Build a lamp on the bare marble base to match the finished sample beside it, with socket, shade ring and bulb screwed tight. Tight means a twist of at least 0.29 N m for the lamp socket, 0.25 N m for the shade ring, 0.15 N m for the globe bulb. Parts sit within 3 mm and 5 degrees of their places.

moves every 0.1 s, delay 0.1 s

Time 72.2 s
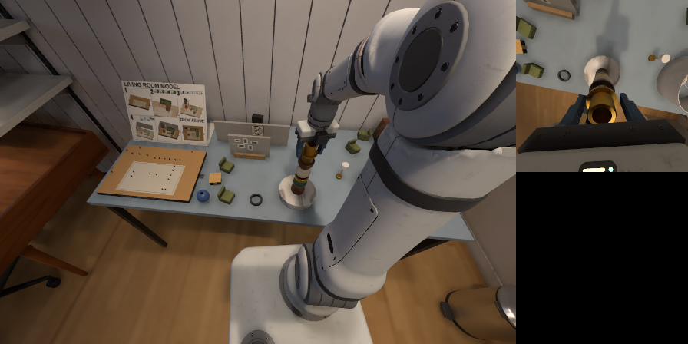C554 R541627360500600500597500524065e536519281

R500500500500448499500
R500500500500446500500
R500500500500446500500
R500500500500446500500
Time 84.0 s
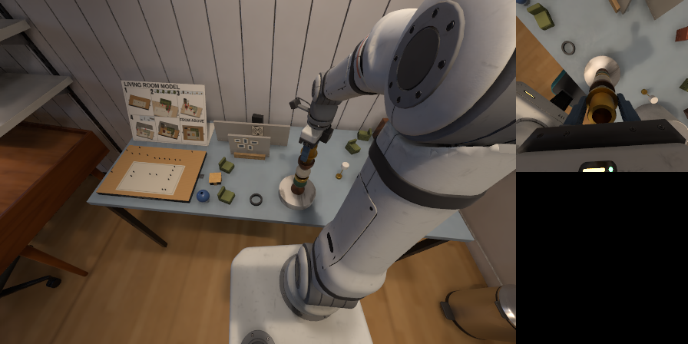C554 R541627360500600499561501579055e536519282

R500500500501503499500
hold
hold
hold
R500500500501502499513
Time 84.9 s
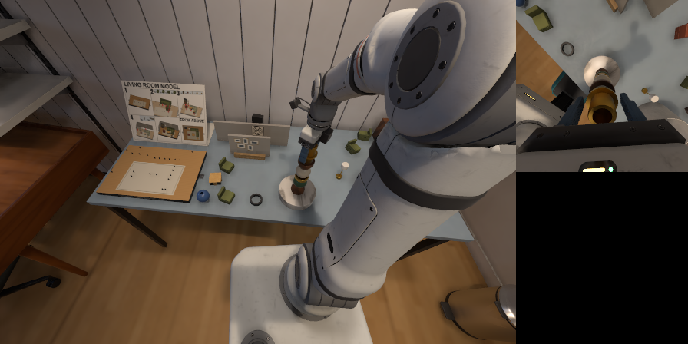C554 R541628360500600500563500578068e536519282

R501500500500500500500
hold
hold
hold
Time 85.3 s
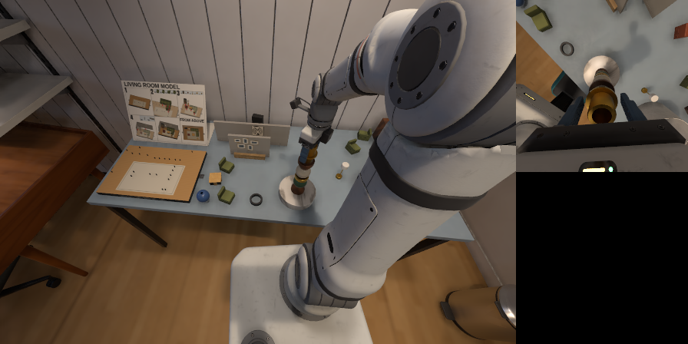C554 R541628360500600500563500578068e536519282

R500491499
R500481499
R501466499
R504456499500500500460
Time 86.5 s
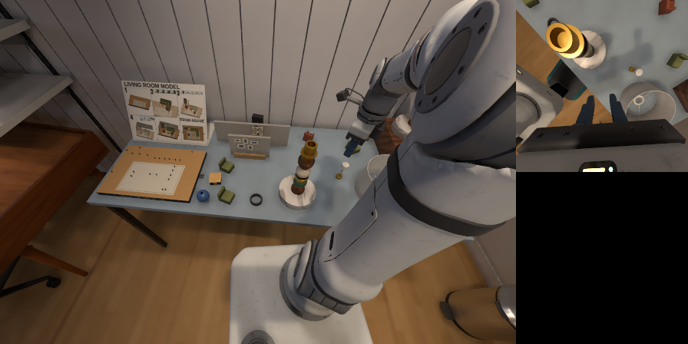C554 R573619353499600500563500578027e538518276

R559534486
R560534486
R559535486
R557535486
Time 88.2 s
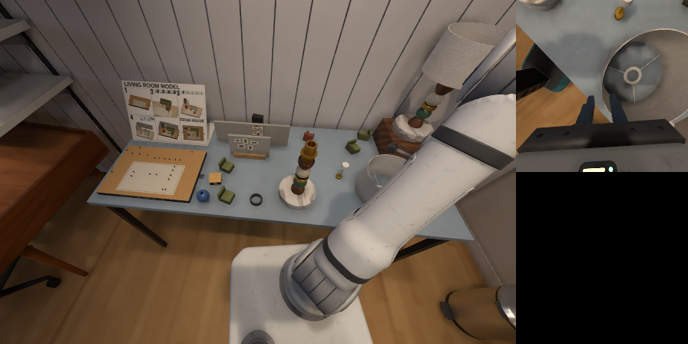C554 R620655343500600500563500578027e571530300

R499532501
R499529500
R500524500500500499473
R500517500
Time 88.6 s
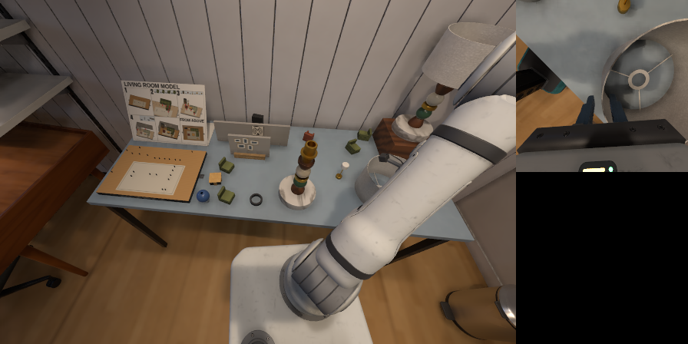C554 R619667343500600500563500578027e577534305

R500510500
R500505500
hold
hold
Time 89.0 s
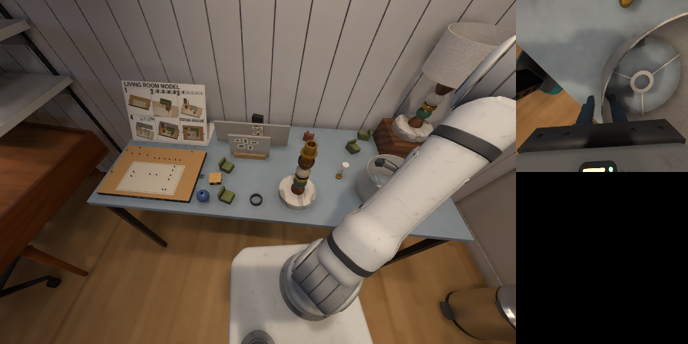C554 R619673343501600500563500578027e579537308

hold
hold
hold
hold
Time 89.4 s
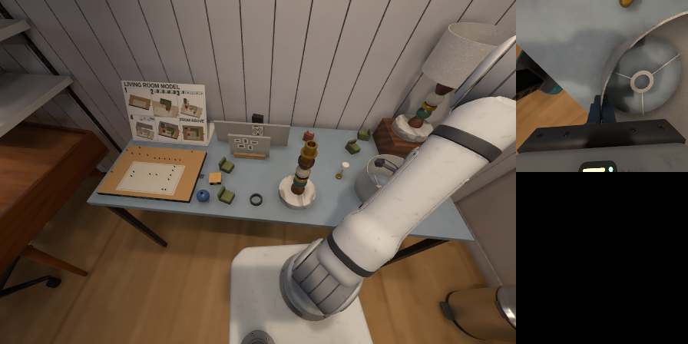C554 R619673343501600500563500578002e579537308

R500491500
R500481500
R500466500501500500500
R499454500
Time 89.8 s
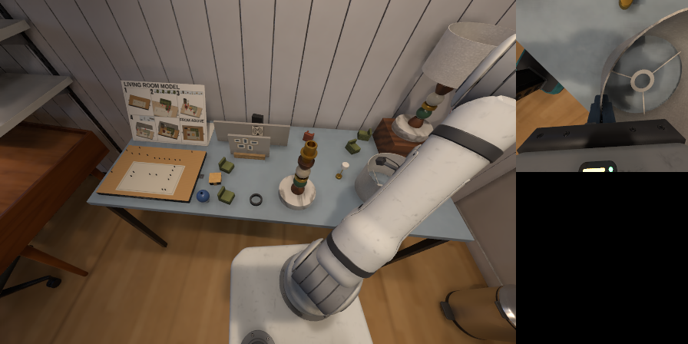C554 R619669343500600499563500578002e578535306

R498442500501499500500
R495436500500497500500
R493433501500489500500
R491433501500480500500
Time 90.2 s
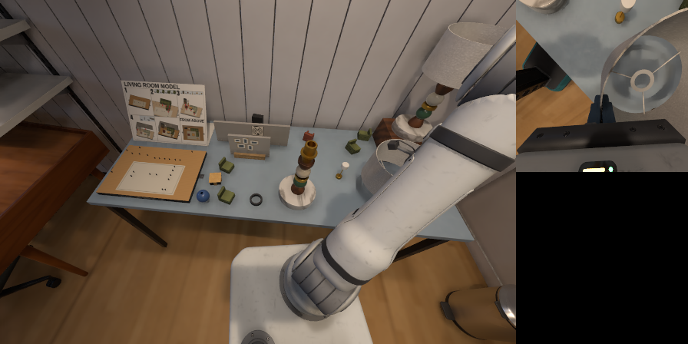C554 R618648343500600500561500579002e566527296

R488433501500473500500
R486434501500469500500
R485434501500466499500
R484435501500465500500
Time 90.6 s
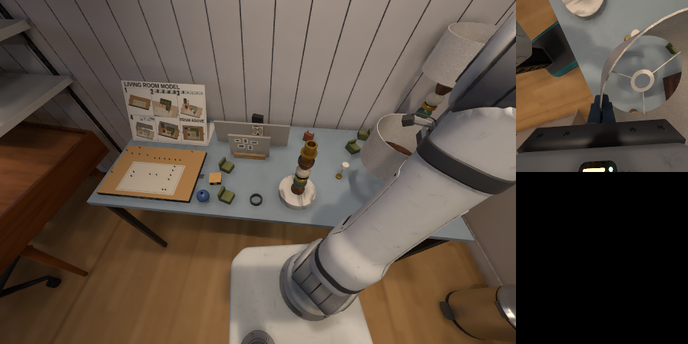C554 R614620343500600500530500595002e553521285

R479436501500464500500
R472441503500463500500
R459452504501463500500
R448465504500464500500
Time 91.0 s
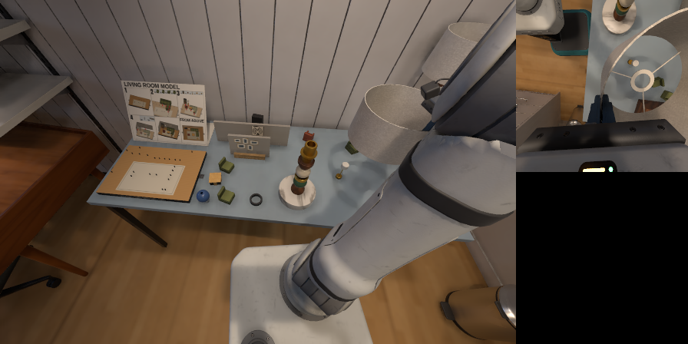C554 R605595343500600500480500598002e542518276

R439482504500466500500
R436494505500468501500
R440501505500472501500
R448504505500477501500
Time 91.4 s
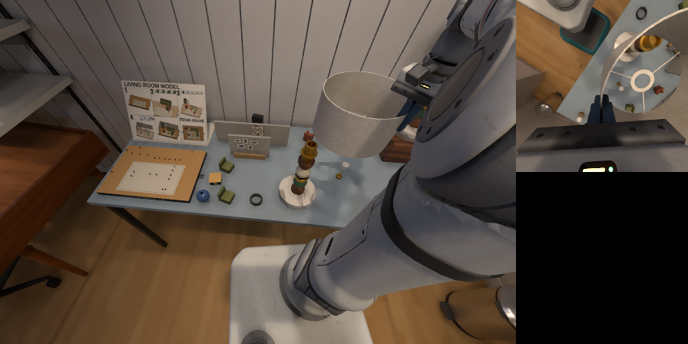C554 R582585345501600500436501577002e533518265

R462511504501483501500
R475518502501487502500
R488518501
R495514501500497501500
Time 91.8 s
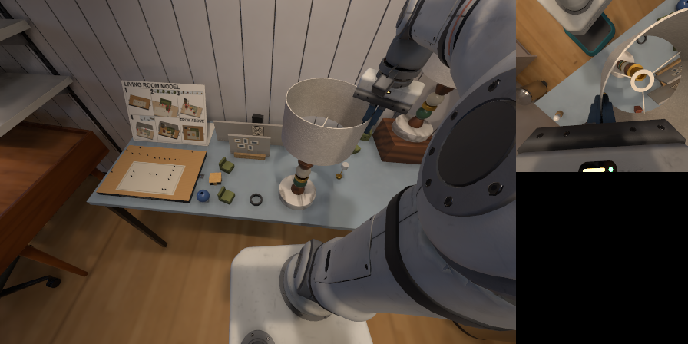C554 R565589346501600500418501557002e532518259

R499507501
hold
hold
R500500500
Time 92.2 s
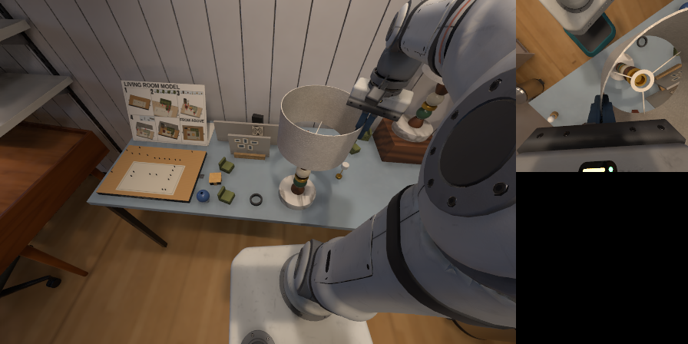C554 R564593346500600500417500555002e532518260

R500501500
R500503500
R500504500501501501500
R500504500
R500503500
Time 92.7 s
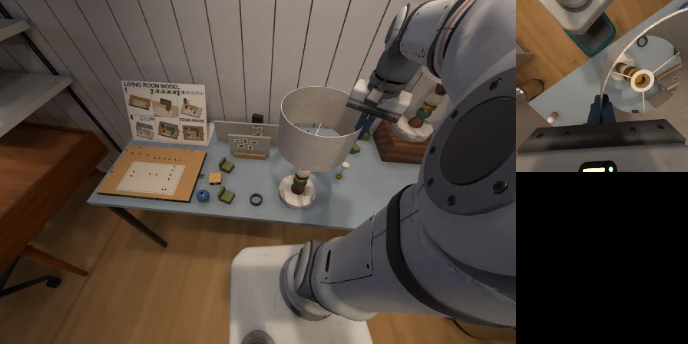C554 R564594346500600500417500555002e532518260

R500504500
R500504500
R500504500
R500504500
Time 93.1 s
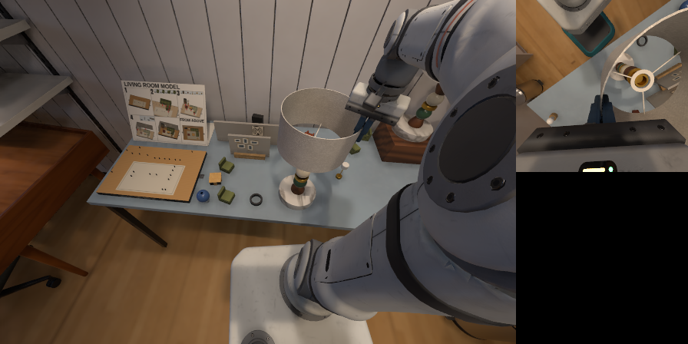C554 R564596346500600500417500556002e532518260

R500504500
hold
hold
hold
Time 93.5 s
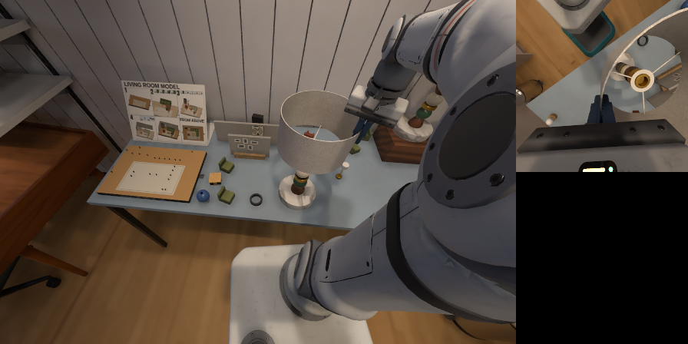C554 R564597346500600500417500556002e532518261

R500506500
R500512500
R500515500
R500513500
R500510500
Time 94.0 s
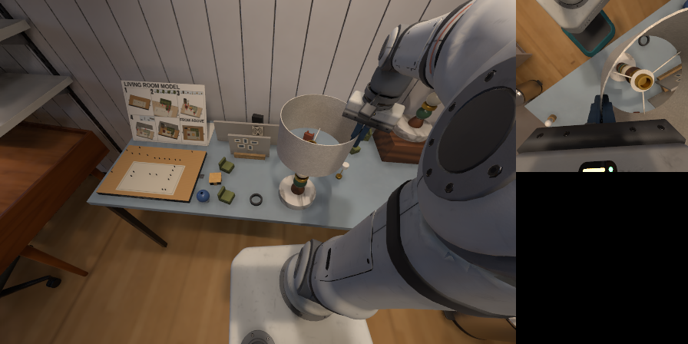C554 R564601346500600500417500556002e533518261

R500507500500499500514
hold
R500501500500500500500
hold
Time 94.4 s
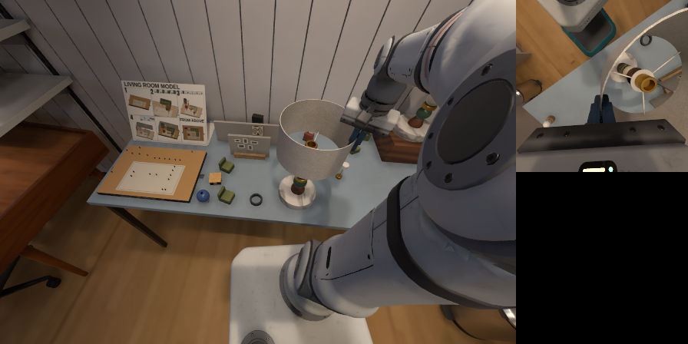C554 R564605346500600500417500555004e533518262

R500500500
hold
hold
hold
R500491500
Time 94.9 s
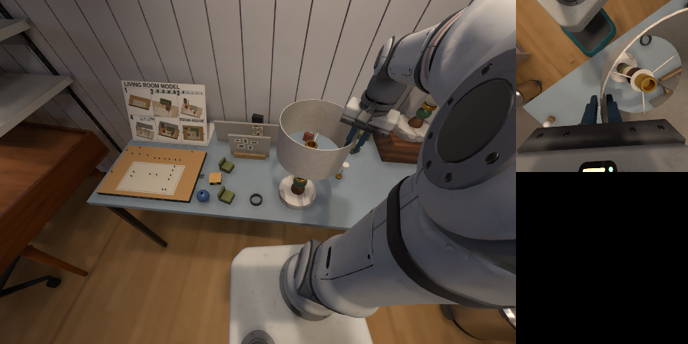C554 R564605346500600500417500556016e533518263

R500481500
R500466500
R499454499500500500540
R498442500500500500540
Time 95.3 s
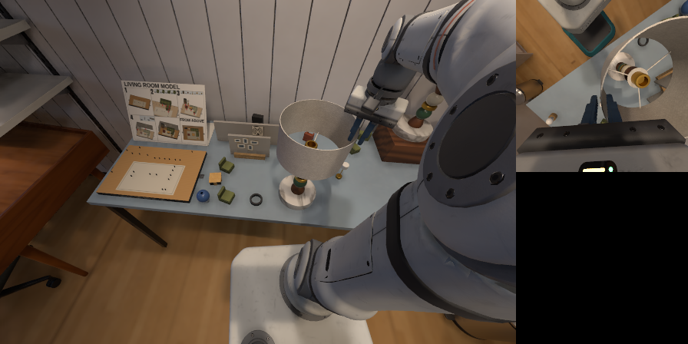C554 R564595346500600500417500556016e532518261

R494437500500500500540
R480445502499500500540
R464460503499500500540
R447484503500500501540
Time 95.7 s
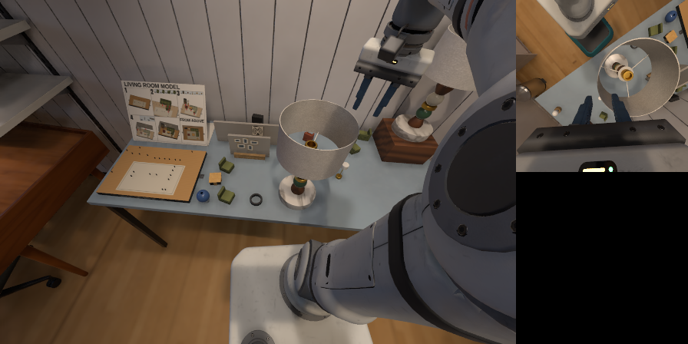C554 R559572346500600500417500556040e531519258

R438504503500500501536
R434517503
R433522504
R433523504
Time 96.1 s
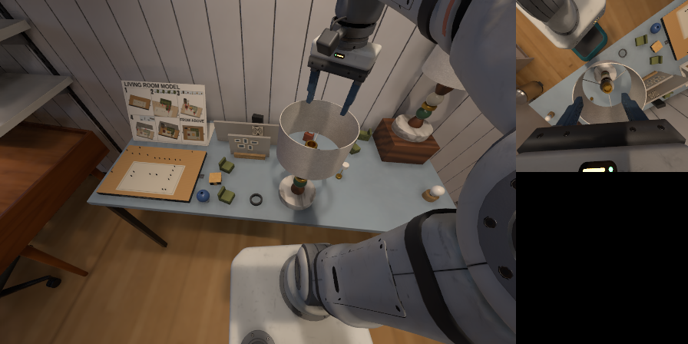C554 R535573347501600500417501556076e535519254

R433524503500499501500
R434524503499492502500
R435526503497485503500
R439533504495476504500
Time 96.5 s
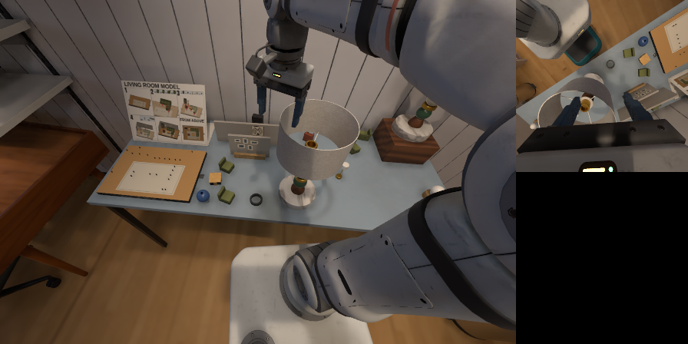C554 R508583348501600499413501550080e538518259

R446542506493469503500
R462553508492464503500
R479561510492461502500
R495567509492461501500
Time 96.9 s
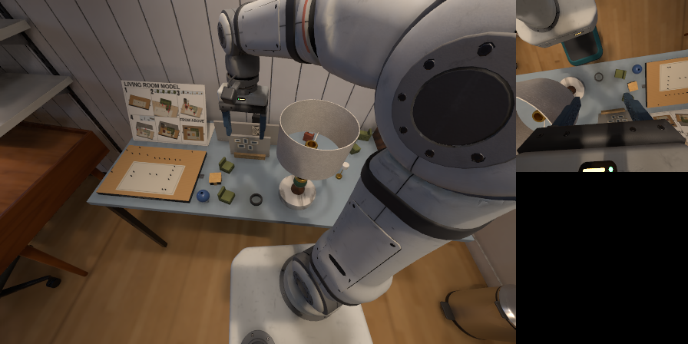C554 R489600350500599489400501508080e533518275

R503568508492462499500
R506569506493464498500
R507568504494467498500
R507568501496476498500
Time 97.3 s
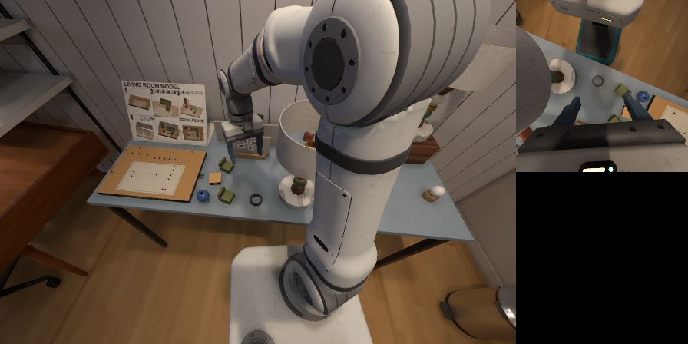C554 R490628353510597480410500456080e523522293

R506568500498485498500
R506567500500493499500
R505566501
R505561500
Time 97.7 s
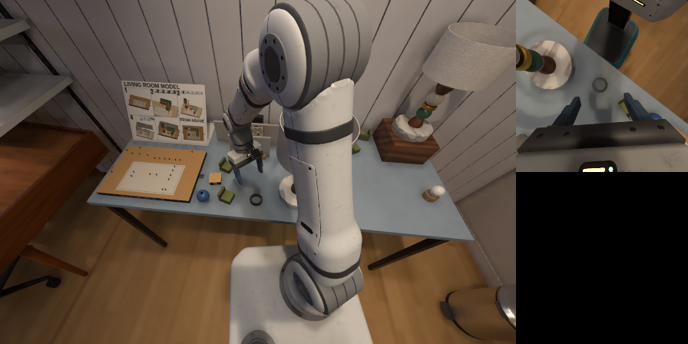C554 R493656353516596479420500440080e514529309

R505554499500500500500
R504543499
R503534499
R502524498
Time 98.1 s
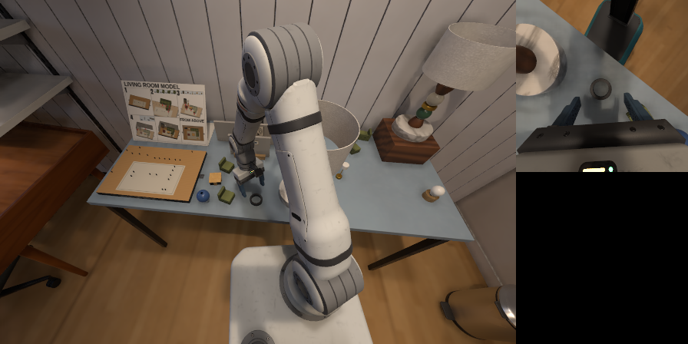C554 R495677353516596479420500440080e507539323

R502515498
R501506499
hold
hold
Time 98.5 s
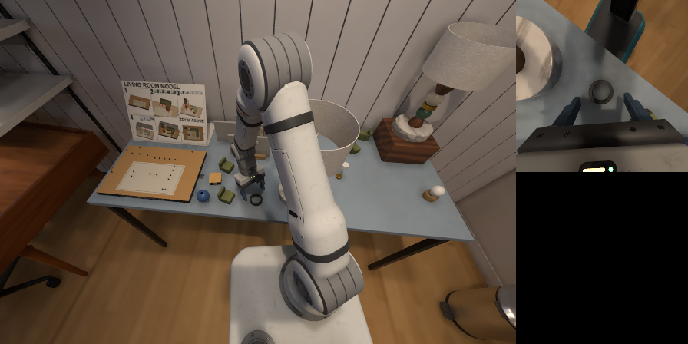C554 R495683353516596479420500440080e505543328

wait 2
R503508498
R505515496
R506519495
R504518496500500500465
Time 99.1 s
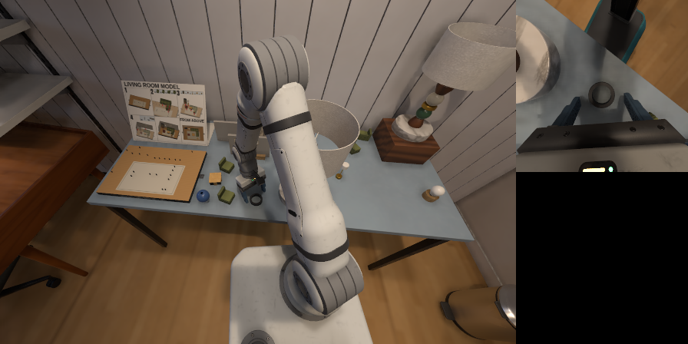C554 R496687352516596479420500440080e505544329

R502514497
R501510498
hold
R501501499
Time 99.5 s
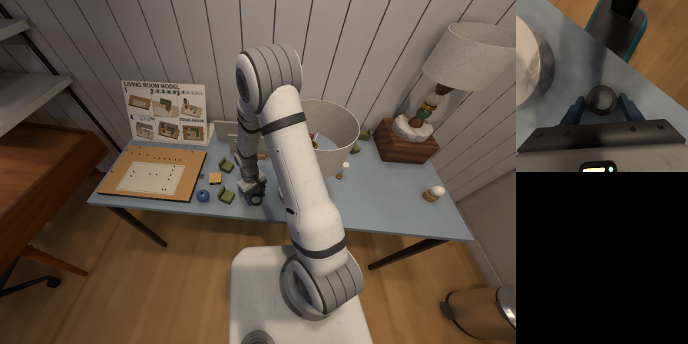C554 R497692351516596479420500440060e503548333

hold
hold
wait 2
R500491500
R499481500
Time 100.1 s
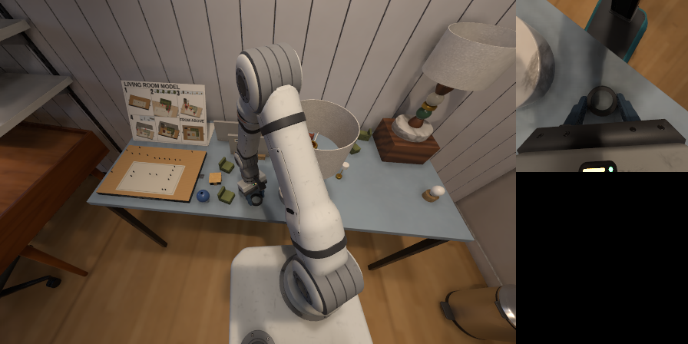C554 R498692351516596479420500440055e503548333

R498465498500499500500
R496452496500497500500
R492440494500491500500
R489434492500485500500
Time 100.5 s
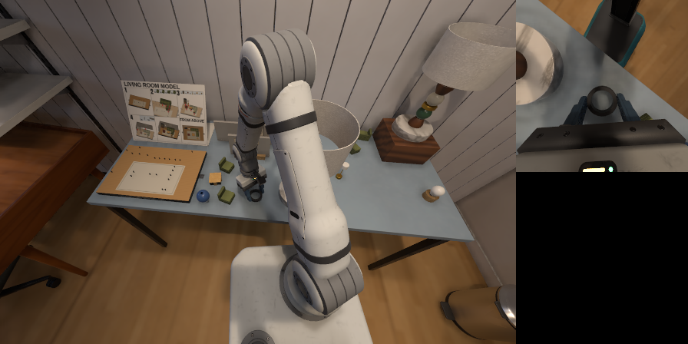C554 R497679350516597480421500438055e507540324

R486432491500481500500
R485432490500479500500
R485433490499477500500
R487432491499475500500
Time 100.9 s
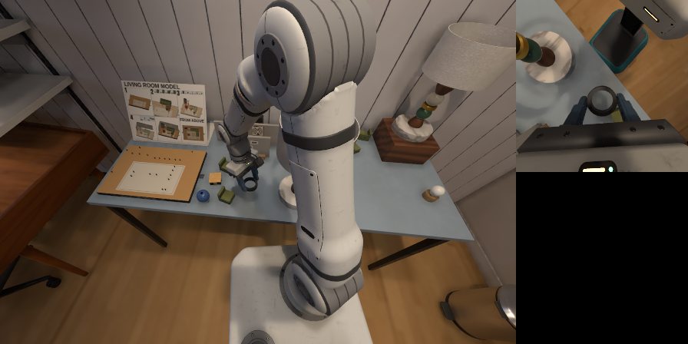C554 R492652347520597485439500421055e514526303

R493431493499474499500
R500430495500473499500
R509431499500473500500
R516432502500472500500
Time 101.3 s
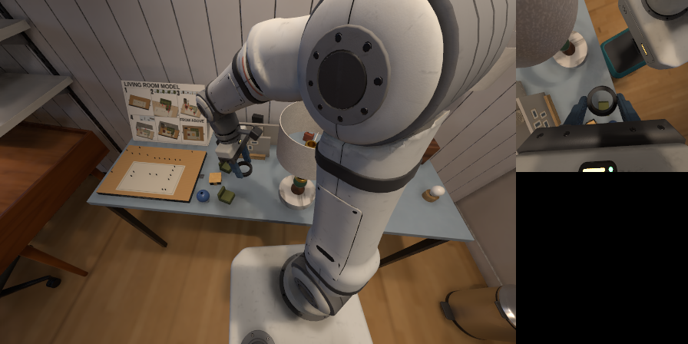C554 R489624344525597493471500404055e523520285

R523433505500472499500
R527435508500472499500
R534439511500472499500
R540445514500472499500
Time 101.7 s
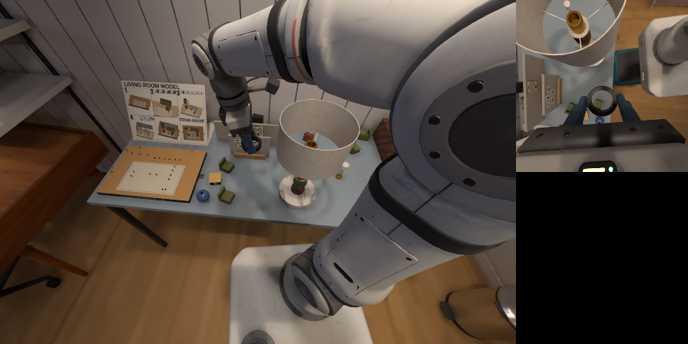C554 R497597345525597502509500400055e535518270

R549458518500472499500
R557473522501473499500
R563492523501474499500
R564508521501475499500
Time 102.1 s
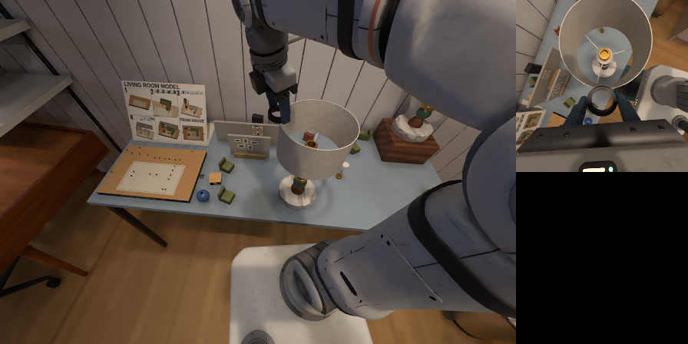C554 R515579352522597511547500411055e539518260

R556528517501477498500
R545544513501479498500
R528554508501482499500
R515554505500485499500
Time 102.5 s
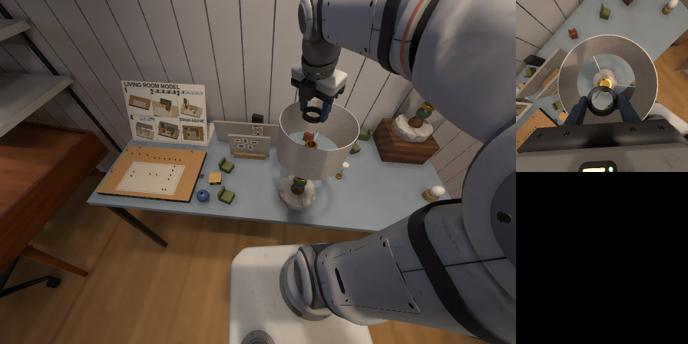C554 R538589359517597518573500431055e537519257

R506547503500490499500
R502538501
R500526500
R500516500
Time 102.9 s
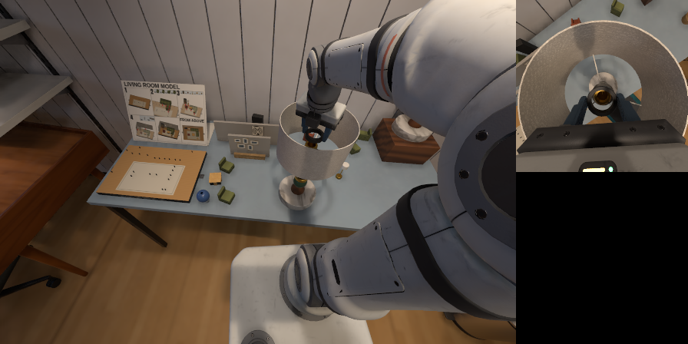C554 R542608360515597521582499443055e536518261

R500508500
hold
hold
hold
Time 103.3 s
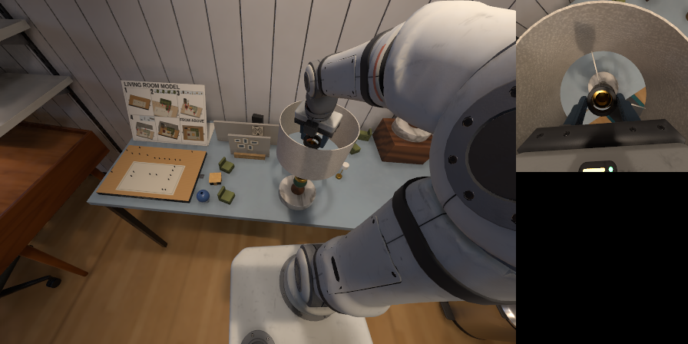C554 R542612360515597521582499443055e536518263

hold
R500502501
R501504501
R501505500
R500506500
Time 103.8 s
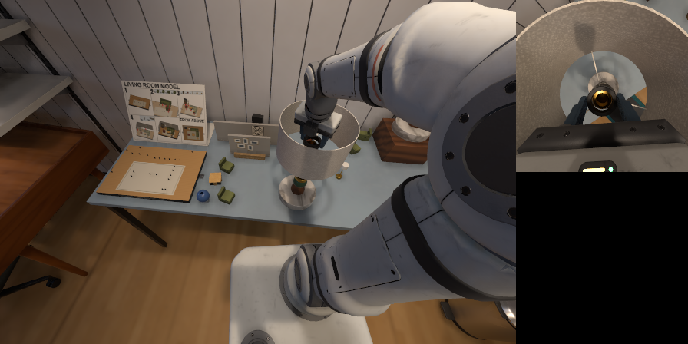C554 R542613361515597521582500443055e536518263

R500506500
R500506500
R500506500
R500506500
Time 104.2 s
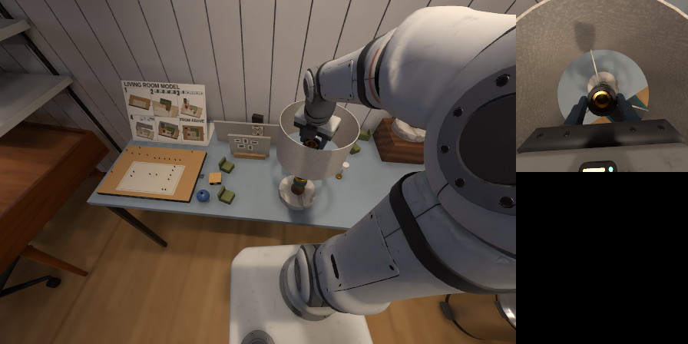C554 R542616361515597521582500443055e536518265

R500506500
R500506500
R500506500
R500506500
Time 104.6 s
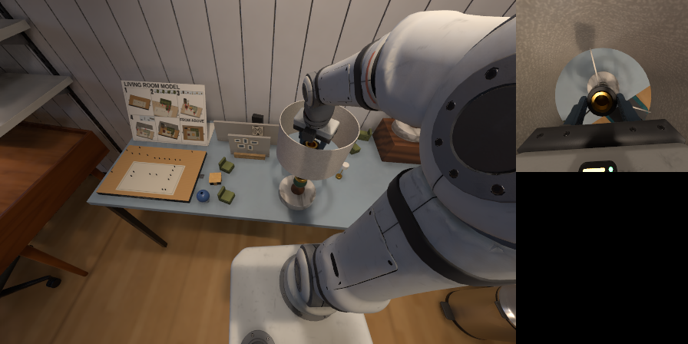C554 R542618361515597521582499443055e535518266

R500506500
R500505500
R500505500
R501506500
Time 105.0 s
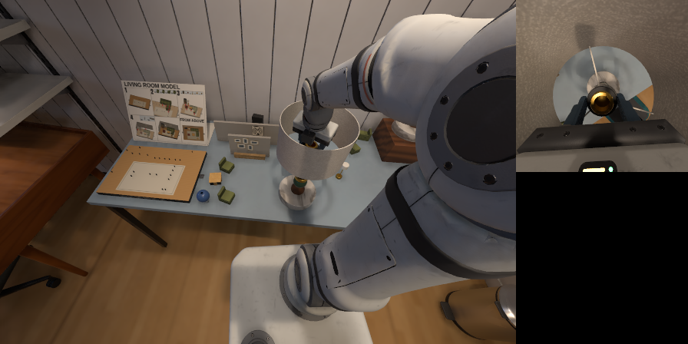C554 R542620361515597521582500443055e536518267

R500500500
hold
hold
hold
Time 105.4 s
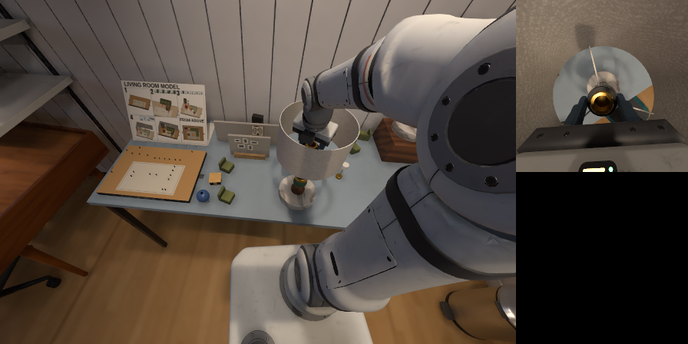C554 R542620361515597521582500443055e535518267

hold
hold
R500500500500500500513
hold
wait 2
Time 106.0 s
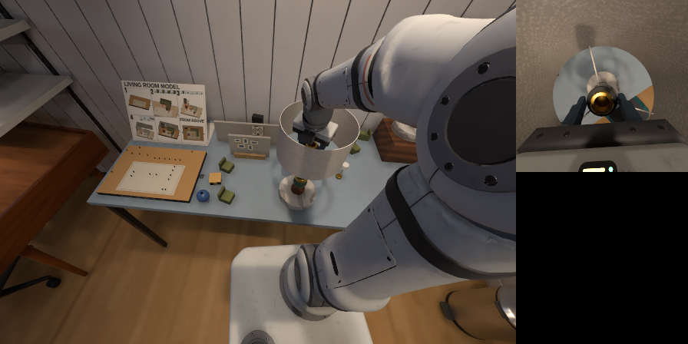C554 R542620361515597521582500443063e535518267

R500500500499499501500
R500500500496496503500
R500501500493492505500
R500501500490490506500
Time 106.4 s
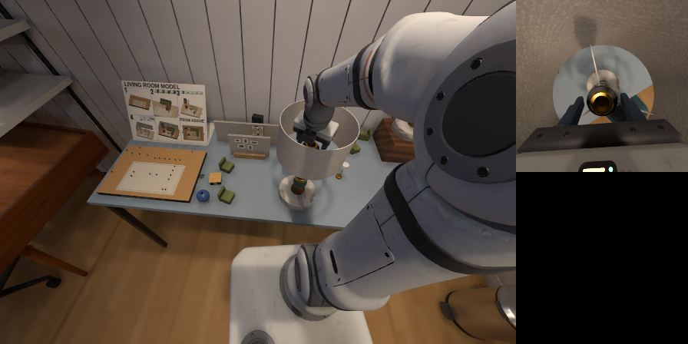C554 R542620361512598518584500446068e535518268

R499501499489490507500
R499501499489491506500
R500501499490491505500
R500501499493494503500
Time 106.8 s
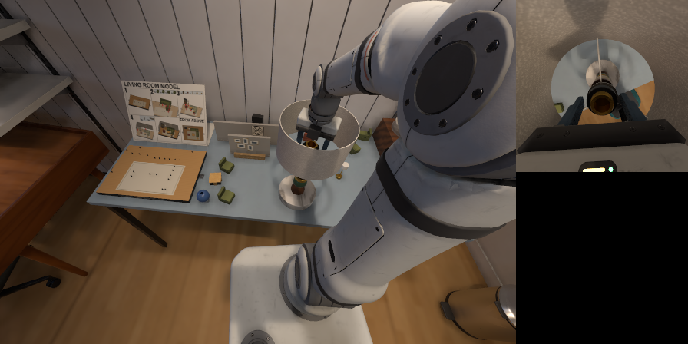C554 R541621360502600504591500458068e536518275

hold
hold
R500499500501500500477
hold
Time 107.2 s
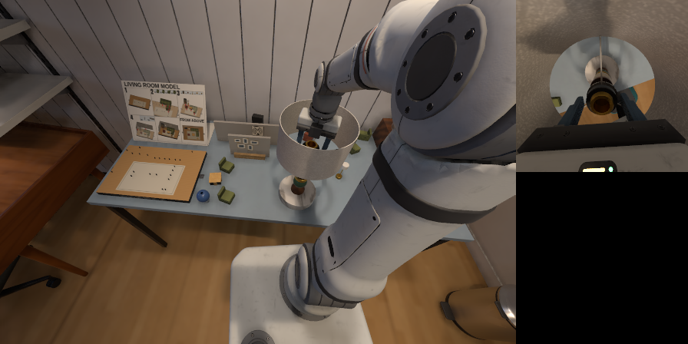C554 R541621360500600500592500461068e536518278

hold
hold
hold
hold
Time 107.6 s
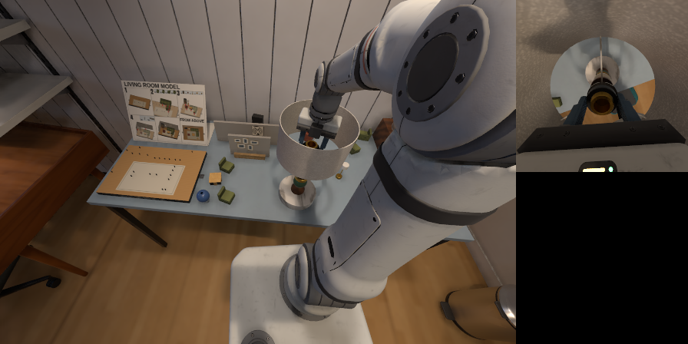C554 R541621360500600500592500461055e536518278

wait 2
R501500500499523500500
R500500500499545500500
R500500500500557500500
R500500500500557500500
